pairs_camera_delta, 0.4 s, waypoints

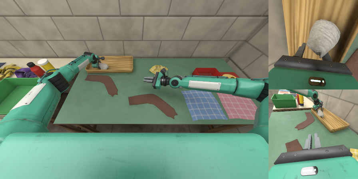R 83 -74 664, -84 -12 53, 33 -89 32, 10. L -366 -260 947, 2 5 100, -3 100 -5, 55. Base. Head 0 54. Camera 661, 0 -58 -82

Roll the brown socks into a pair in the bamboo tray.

R: position x=+0 y=+0 z=+0 | L: position x=-16 y=-1 z=-2 rotation rx=-0.1 ry=+0.0 rz=+0.0 grip=+7 | base forward=+0 left=+0 turn_left=+0.0
